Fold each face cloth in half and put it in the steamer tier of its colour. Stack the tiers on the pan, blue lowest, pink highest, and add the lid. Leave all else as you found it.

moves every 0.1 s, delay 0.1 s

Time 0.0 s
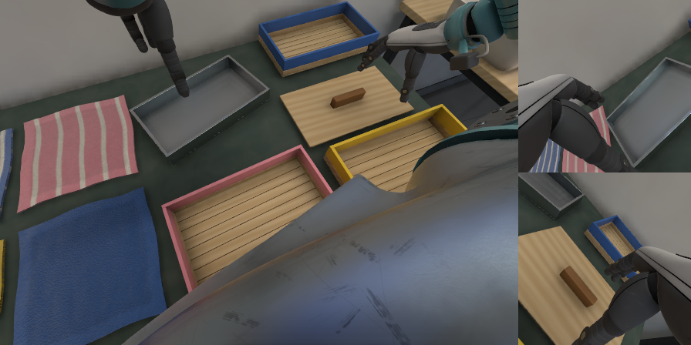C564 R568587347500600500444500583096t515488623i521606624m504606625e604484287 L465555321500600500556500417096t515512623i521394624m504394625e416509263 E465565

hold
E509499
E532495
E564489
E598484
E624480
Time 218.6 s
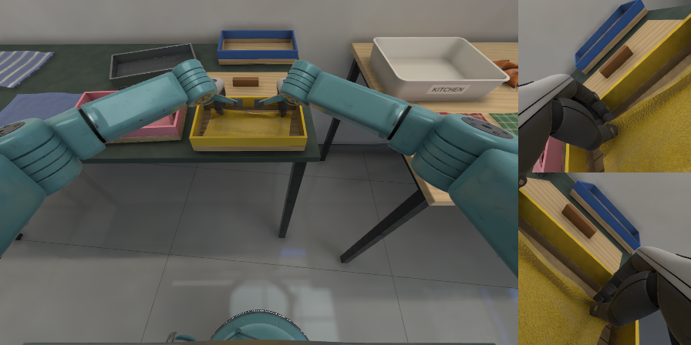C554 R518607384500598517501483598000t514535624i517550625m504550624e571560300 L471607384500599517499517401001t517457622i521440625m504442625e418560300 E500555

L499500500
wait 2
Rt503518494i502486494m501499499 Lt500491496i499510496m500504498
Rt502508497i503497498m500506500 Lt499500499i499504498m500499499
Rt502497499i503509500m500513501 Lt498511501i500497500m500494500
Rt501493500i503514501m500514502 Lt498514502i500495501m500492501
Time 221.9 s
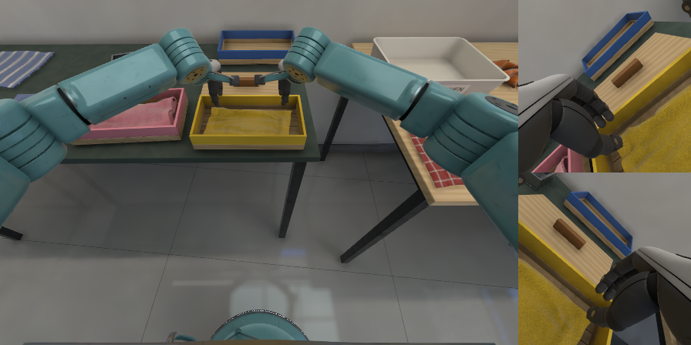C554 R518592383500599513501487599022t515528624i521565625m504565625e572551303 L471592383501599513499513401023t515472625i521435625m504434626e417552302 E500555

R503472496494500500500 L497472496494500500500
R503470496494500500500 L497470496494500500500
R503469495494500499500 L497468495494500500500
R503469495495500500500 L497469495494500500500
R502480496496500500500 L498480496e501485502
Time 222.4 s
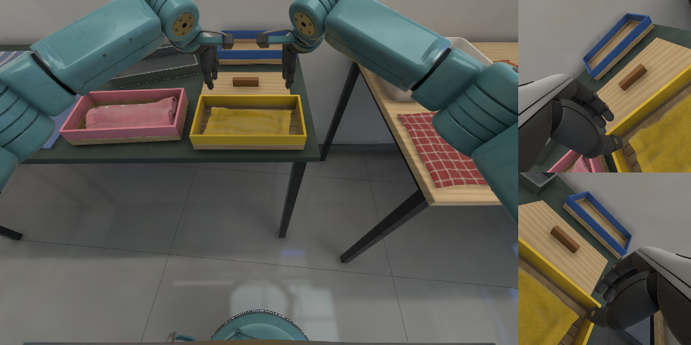C554 R519576380500600502501498600022t515528624i521565625m504565625e571542304 L469577380501600502499502400023t515472625i521435625m504434626e418543304 E500555

hold
R500500500
hold
hold
B500502500
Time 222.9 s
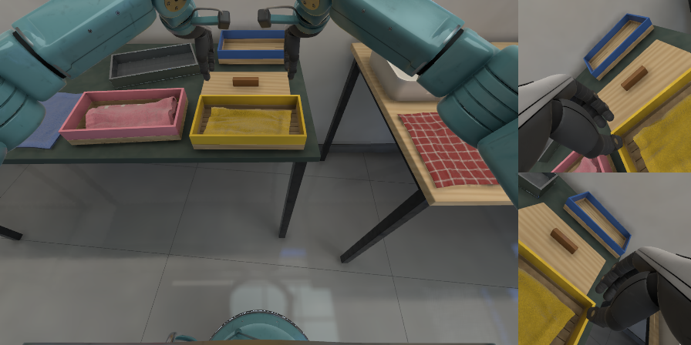C554 R519573379500600500501500600022t515528624i521565625m504565625e570541304 L469573380501600500499500400023t515472625i521435625m504434626e418541304 E500555

B501505500
B503509500
B504513500
B504517500
B505521500
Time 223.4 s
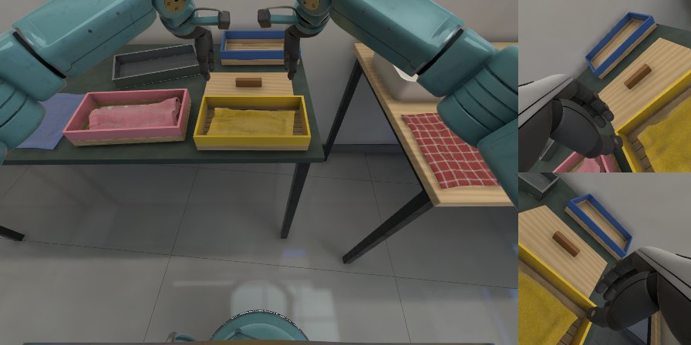C554 R519573379500600500501500600022t515528624i521565625m504565625e570541304 L469573380500600501499501400023t515472625i521435625m504434626e417541304 E500555

B506524500
B507527499
B508531499
B509534500
B510537500
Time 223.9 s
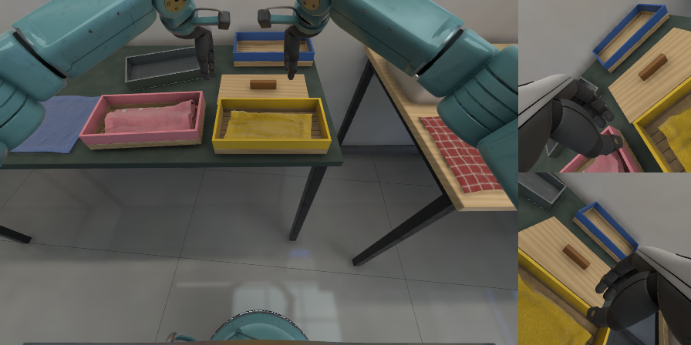C554 R519573379500600500501500600022t515528624i521565625m504565625e568541305 L469573380500600501499501400023t515472625i521435625m504434626e415541305 E500555

B511540499
B511544499
B512547500
B513549500
B513552499
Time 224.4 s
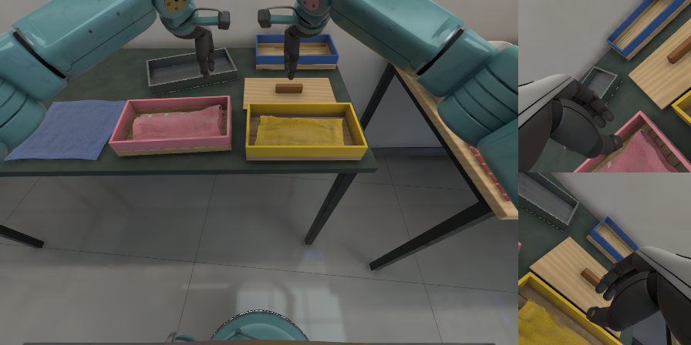C554 R519573379500600500501500600022t515528624i521565625m504565625e568541305 L469573380501600501499501400023t515472625i521435625m504434626e415541305 E500555

B514555499
B515557499
B516559499
B516561499
B516563500
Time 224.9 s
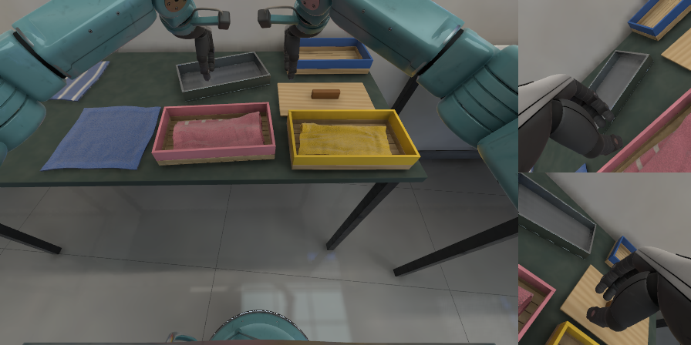C554 R519573379500600500501500600022t515528624i521565625m504565625e567541305 L469573380501600500499500400023t515472625i521435625m504434626e414541305 E500555

B517565500
B517567499
B518569499
B518570499
B518570499
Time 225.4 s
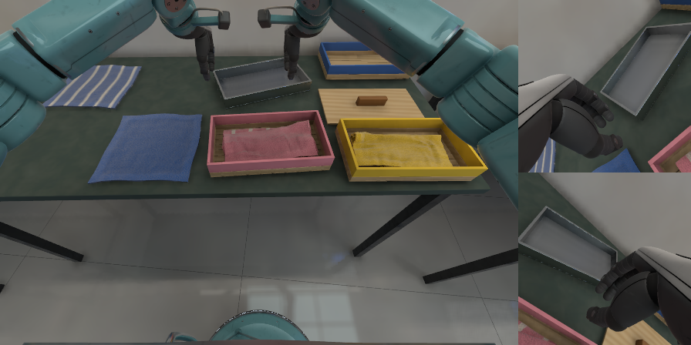C554 R519573379500600500501500600022t515528624i521565625m504565625e570541304 L469573380501600500499500400023t515472625i521435625m504434626e417541304 E500555

B518571499
B519572499
B519573499
B519573499
B519573499
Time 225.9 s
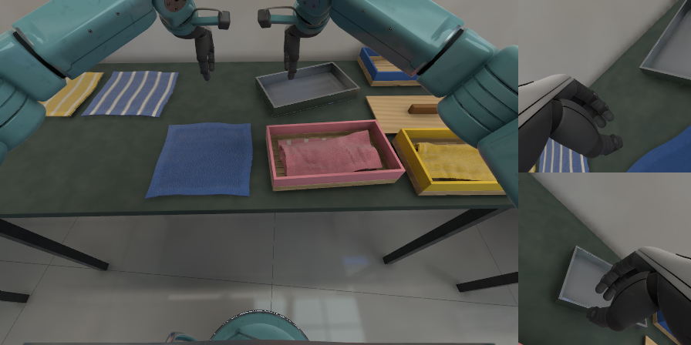C554 R519573379500600500501500600022t515528624i521565625m504565625e566541305 L469573380501600500499500400023t515472625i521435625m504434626e414541305 E500555

B519573499
B519573500
B519572500
B518571499
B518570499
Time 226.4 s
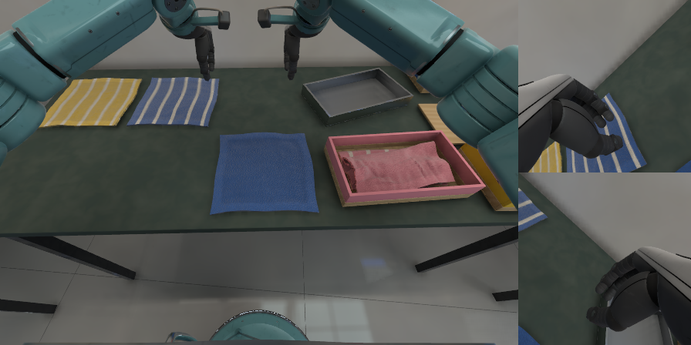C554 R519573379500600500501500600022t515528624i521565625m504565625e567541305 L469573380501600500499500400023t515472625i521435625m504434626e414541305 E500555

B518570499
B518569499
B517567499
B517565499
B517564499
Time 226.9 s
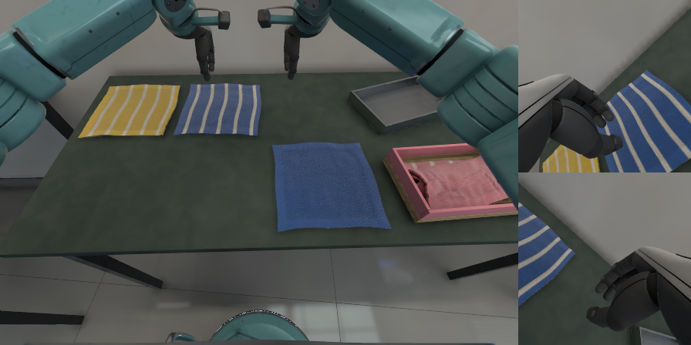C554 R519573379500600500501500600022t515528624i521565625m504565625e567541305 L469573380501600500499500400023t515472625i521435625m504434626e414541305 E500555

B516562499
B515560500
B515557500
B514555499
B514552499
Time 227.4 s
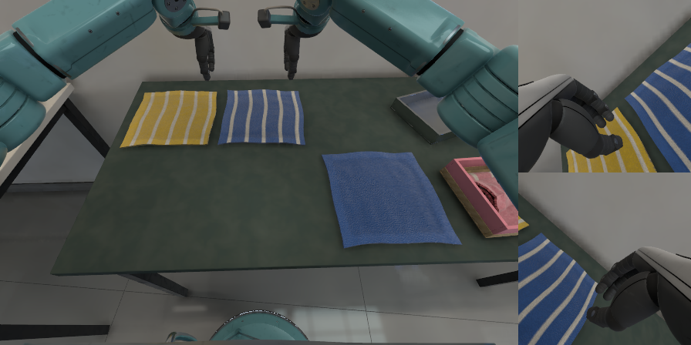C554 R519573379500600500501500600022t515528624i521565625m504565625e567541305 L469573380501600501499501400023t515472625i521435625m504434626e415541305 E500555

B513550499
B512547500
B511544500
B511541500
B510538499
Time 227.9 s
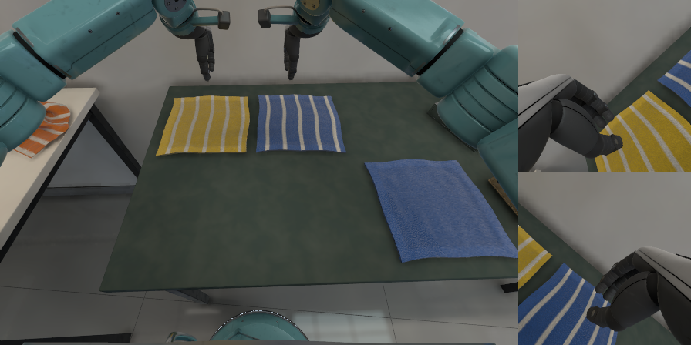C554 R519573379500600500501500600022t515528624i521565625m504565625e568541305 L469573380501600500499500400023t515472625i521435625m504434626e416541305 E500555

B509534499
B508531500
B507528500
B506524500
B505521499
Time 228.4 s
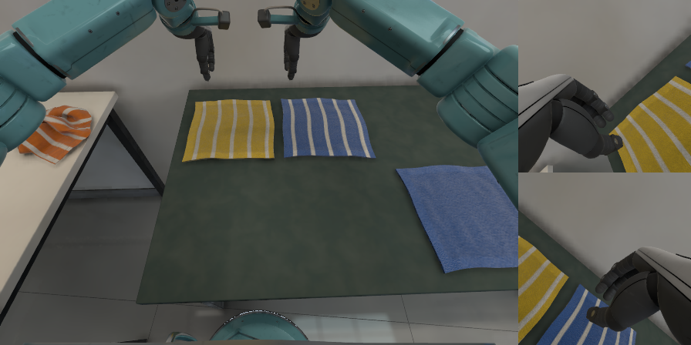C554 R520573379500600500501500600022t515528624i521565625m504565625e569541304 L469573380501600500499500400023t515472625i521435625m504434626e417541304 E500555

B505517499
B504513500
B503510500
B501506500
hold
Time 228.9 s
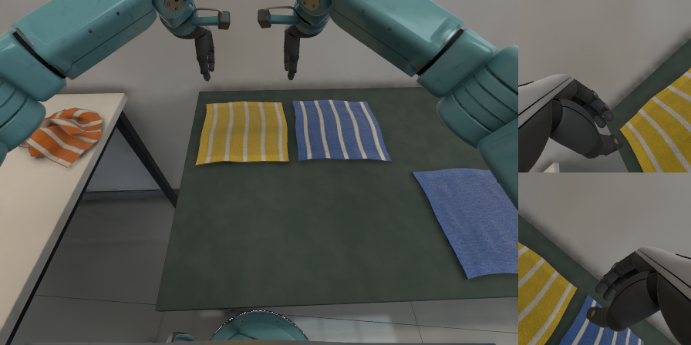C554 R519573379500600500501500600022t515528624i521565625m504565625e570541304 L469573380501600500499500400023t515472625i521435625m504434626e418541304 E500555

hold
hold
hold
hold
hold
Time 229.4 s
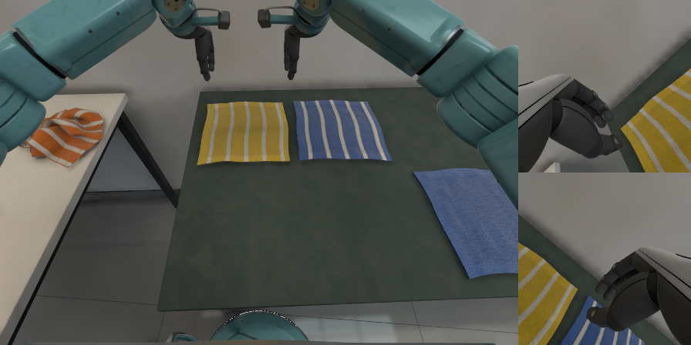C554 R519573379500600500501500600022t515528624i521565625m504565625e570541304 L469573380501600500499500400023t515472625i521435625m504434626e418541304 E500555

R497508497t500497500i500503500m500503500 L499508496t500501500i500498500m500498500
R494518493t500491500i500509500m500509500 L498518492t500507500i500492500m500493500
R492526491500499500500t500486500i500514500m500514500 L498526490500499500500t500513500i500487500m500487500
R492529491t500487500i500512500m500512500 L498529489t500513500i500487500m500488500
R492533491500499500500t500492500 L498533489499499500500
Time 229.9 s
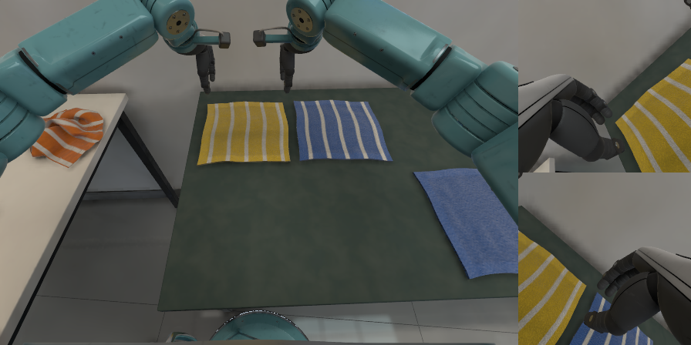C554 R517583376500600500500500600046t515517624i521578625m504577625e571546303 L469583376501600501500501400044t515482625i521423626m504423626e414546302 E500555

R492535492500498500500 L497535491
R495536495 L499536494500499500500
R498536498 L500536497e499514496
R499535499 L500535499
R499533499 L499532500
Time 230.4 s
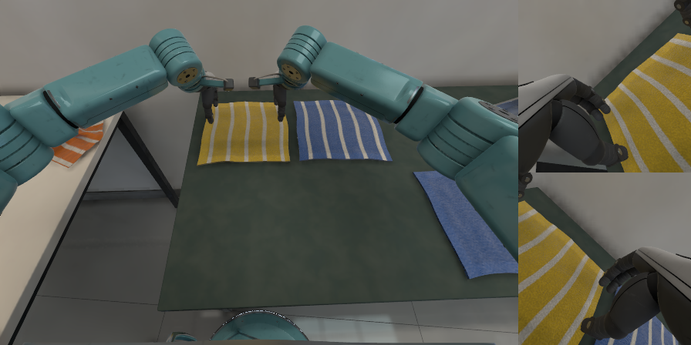C554 R514601374500600500499500600052t515513624i521580625m504580625e571557301 L468602373500600500501500400051t515486625i521420625m504420626e412555300 E500555

R500529500e499511498 L500529500
R501523500 L500523500
R501512500 L500513500
R500504500
hold
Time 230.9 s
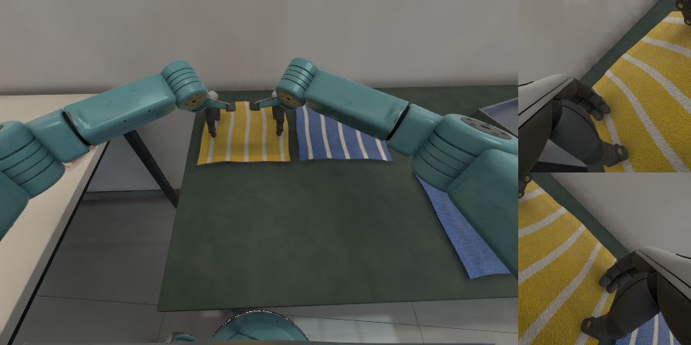C554 R514611373500600500499500600052t515513624i521580625m504580625e570560300 L468611373500600500501500400051t515486625i521420625m504420626e413560299 E500555

hold
hold
R500501500 L501501500
R500502500 L501502500
R500504500 L500504500
R500504500 L500504500
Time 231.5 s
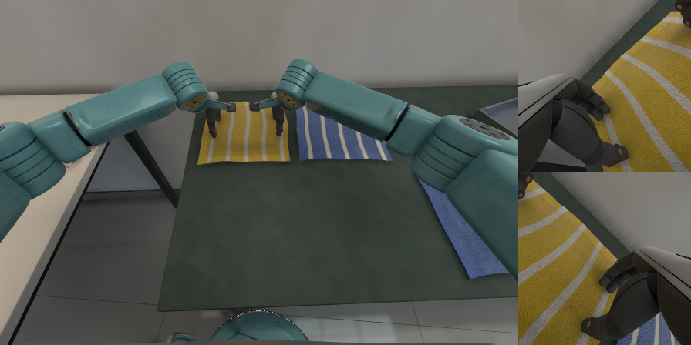C554 R514612373500600500499500600052t515513624i521580625m504580625e570561300 L468612373501600500501500400051t515486625i521420625m504420626e413560299 E500555

R500503500 L500503500
R500503500 L500503499
R500503500 L500504499
R500503500 L499504500
R500504500 L500504500
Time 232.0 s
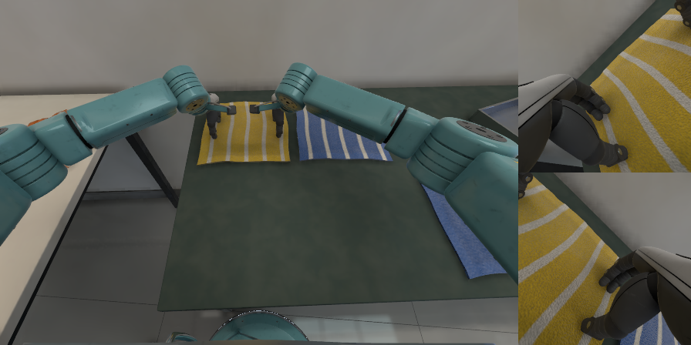C554 R514613374500600500499500600052t515513624i521580625m504580625e570561300 L468613373501600501501501400052t515486625i521420625m504420626e413561299 E500555

L500505500
Rm500501500 Lt501500499m500499499
Ri500501501
Lt501500499
Rm500501501
Lm500499501
Ri500501500
Rt500503500i500497500m500498500 Lt501497501i500503500m500501501
R500504500t500505500i500495500m500495500 Lt501495501i500505500m500504501
hold
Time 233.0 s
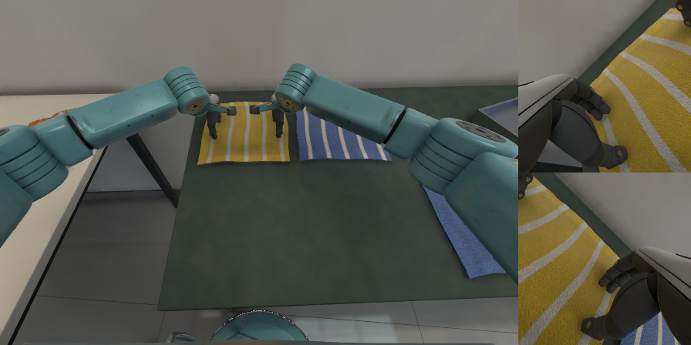C554 R514613374500600500499500600051t515513624i521579626m504580625e570562300 L468613373501600501501501400052t515487624i521420625m504420625e413561299 E500555

Ri500494500m500495500 Li500505500m500505500
Rt500505500i500494500m500495500 Lt500495500i500505500m500506500
Ri500493500m500495500 Lt500495500i500505500m500501500
Rt500505500i500492499m500494500 Lt500499500i500506500
Rt500505500i500492499m500494500 Li500506500
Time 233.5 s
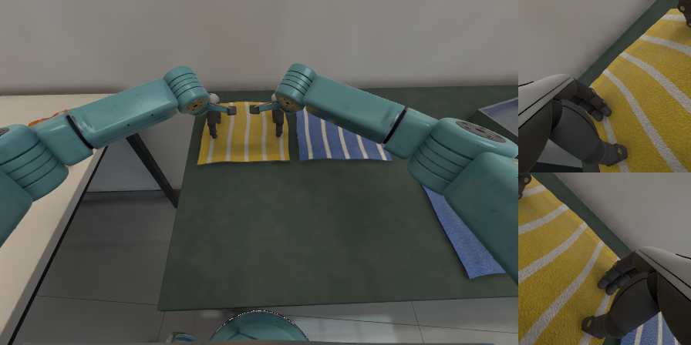C554 R514613374500600500499500600044t515515625i521573626m504575626e570561300 L468613373501600501501501400047t515485625i521426626m504421626e413561299 E500555

Rt500506499i500492499m500494499 L499504499i500506500
Rt500501500i500494500m500498500 Li500507500
Ri500494500 Lt501496500i500505499m500502500
Ri500494500 Lt501488499i500510498m500505499
Ri500492500 L500505499t501481496i500514496m500507498
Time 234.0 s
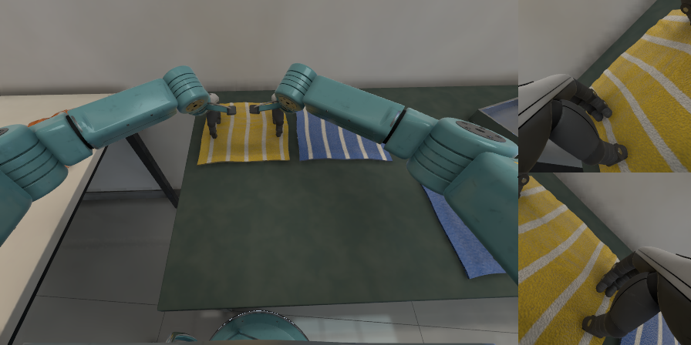C554 R514613374500600500499500600039t515515625i521567626m504572626e570561300 L468613373501600501501501400043t515484625i521429626m504423625e413561299 E500555

Rt500506499i500494498m500498499 Lt502479496i499514496m500508498
Rt501514498i500489497m500495499 L500504500499500501500t501482496i499512497m500507499
Rt501521496i499485495m500492498 Li500509498m500505500
Rt502520496i499487496 L499504499t500492499i500508499m500505500
Rt501516496i499489496m500494498 Lt500494499i500507499m500504500
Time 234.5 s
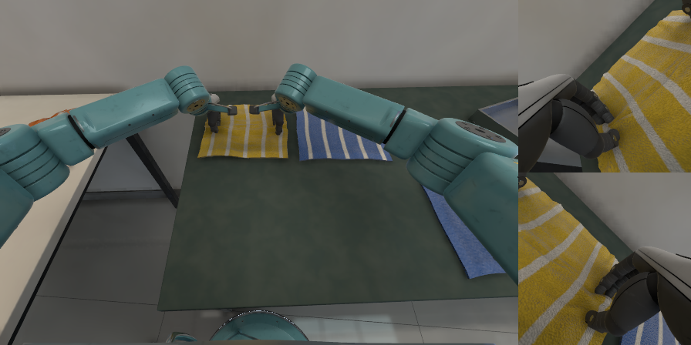C554 R514613374500600500499500600016t515530622i520556623m504565624e570562300 L468613373500600501501501400012t517464621i521442623m504433624e414561299 E500555

Rt501511498i500492498m500495500 Lt500494499i500508499m500504500
R501504500m500497500 Lt500493498i500509498m500505500
Rt501509498i500492498m500497500 L498505499t500492497i500510497
Rt501510497i500491497m500496499 Lt500491497i499510497m500505499
Rt501511497i499490497m500496499 Lt500490497i499510497
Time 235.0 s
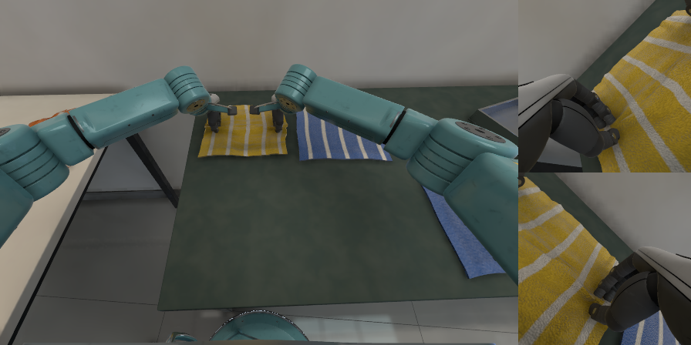C554 R514613374500600500499500600008t516533622i521553624m504560623e570562300 L468613373500600501501501400007t517463622i521444624m504439624e414561299 E500555

Rm500496500
R500505500t501512497i499489497m500497500 Lt500489497i499510497m500502500
Rt501513496i500489496m500497499 Li499511496m500502500
Ri500489496m500497499 Lt500488496m500502500
R500505499t501514496i499488496m500496500 Li499512496m500503500
Rm500497500
Rt501515496 Lt501487496
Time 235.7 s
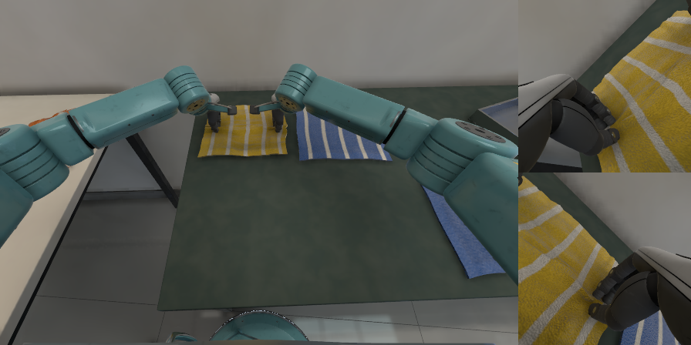C554 R514613374500600500499500600005t516533623i521552625m504555624e570562300 L468613373501600501501501400005t516463623i520445625m504442624e413561299 E500555

R500505500t501516495i499487495m500497499 L498506499i500513496m500502499
Rm500496499 Lm500503499
Rt501517495i499486495 L498505499t501486495i500513495
R500504499 Lt500485495i499513495
Rm501497499
Rt502518494i500485494m501497499 Li498513495
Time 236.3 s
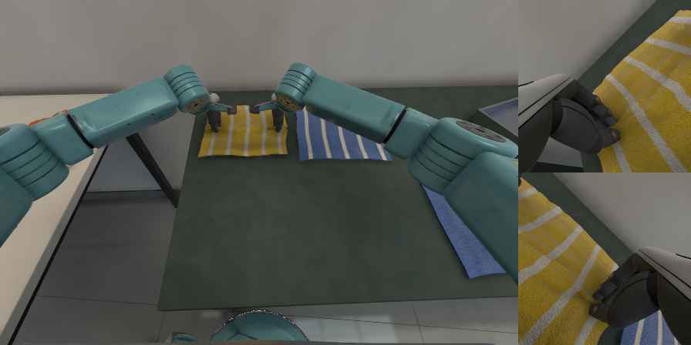C554 R514613374499600500499500600003t515534624i519550626m504553623e570561300 L468613373500600501501501400003t517464623i522447625m504444623e414561299 E500555

Lt500484495m500502500
Rm500497499
Rt502519494 Lt500484494i499514494m500503499
Lt500483494
hold
R501504500m500497499 L499505499
R501502500 L499503499i497515495
R501500500 L499501499
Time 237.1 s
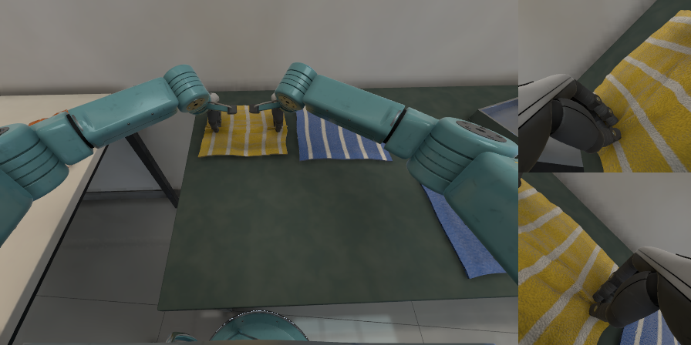C554 R514612374499600500499500600001t515534624i519550625m504551624e570561300 L468612373500600501501501400002t518463624i523447626m504446623e414561299 E500555

R501497500 L499498499499499500500m500502499
R501494500t502519494i500484494 L499495499t500482494i497515494m500503500
R501491500 L500492500
R501489500m500497499 L500490500
R500488500t502517494 L500488500t500483494i496516494m500503499
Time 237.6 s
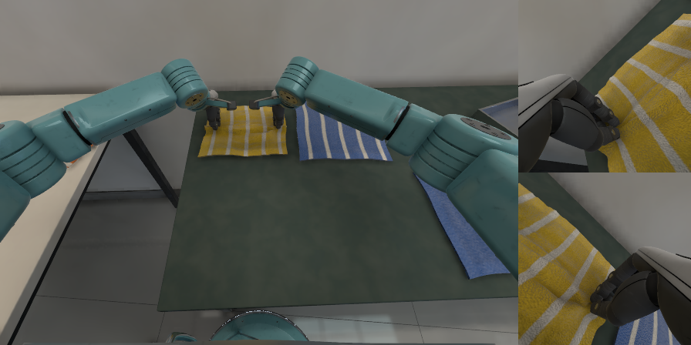C554 R514609373500600500499500600000t514540623i522546624m504549623e570560301 L468609373500600500502500400000t516461624i524448626m504447624e413559299 E500555

R500488500 L500487501
R500488500m500497499 L500488501499500501500t502486495i496512495m500504499
Ri497489495 L500494500
Ri498493496 Li496511495
R499501500 Lt504487495i498509496
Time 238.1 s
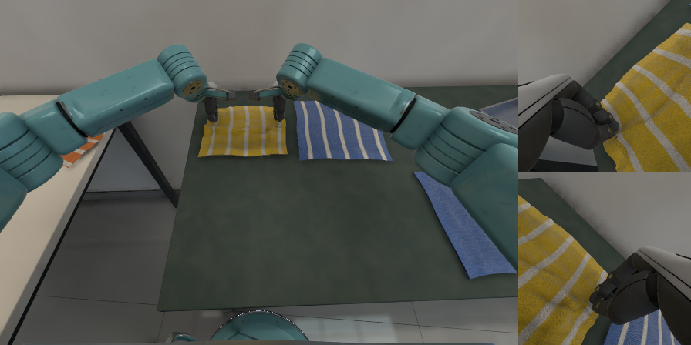C554 R514604373500600500499500600000t514541623i523546624m504548623e571558301 L468605373499600499502499400000t512456622i521453624m504448624e413557300 E500555

R500501500t503513495i497496498m500498499 Lt505488495i499508496
R500504500t502502498i499502499m500507501 L500504501t504498499i500497500m500495500
R500507501t501484501i500520502m499520502 L500507501t504517502i501479502m500485502
R499509501t501475502i502529501m500525502 L501509501501501499500t504524502i502471502m499474501
R499508501t500473502i500523501m500524501 L501508501t502529502i502474501m500479501
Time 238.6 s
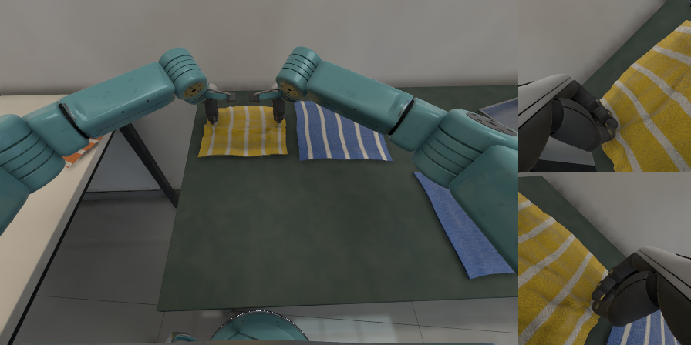C554 R514606374500600500499500600007t515536623i522557625m504560625e570559301 L468606373499600499502499400005t514462623i521444626m504440625e414558300 E500555

R499505500t500483501i499517500 Lt500519500i500483499m501486499
Lm501494500
Rt501498500i499504499
hold
hold
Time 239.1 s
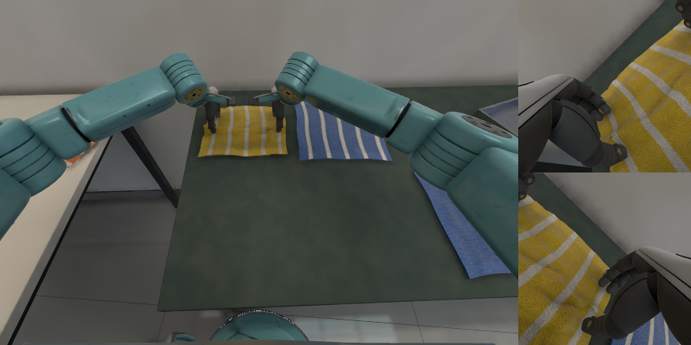C554 R514608374500600500499500600050t515514624i521579625m504579625e570560301 L468608373500600500501500400050t515486624i521421625m504421626e414559299 E500555

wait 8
R500506500 L500506500
R500510500 L500511499
R500509500 L500509499
hold
hold
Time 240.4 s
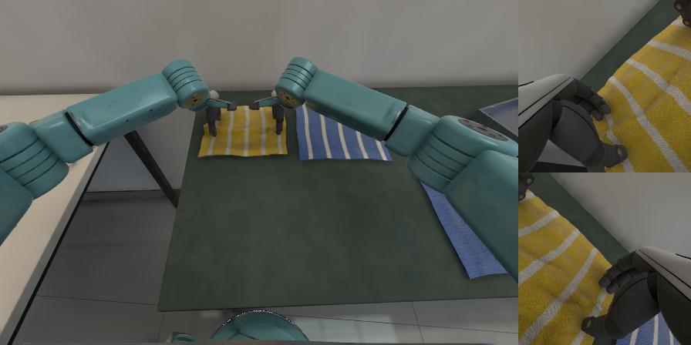C554 R514611374500600500499500600050t515514624i521579625m504579625e569561300 L468611373500600500501500400050t515486624i521421625m504421626e414561299 E500555

hold
L500501500
R500502500 L500502500
R500503500 L500503500
R500503500 L500504500
R500503500 L500504500
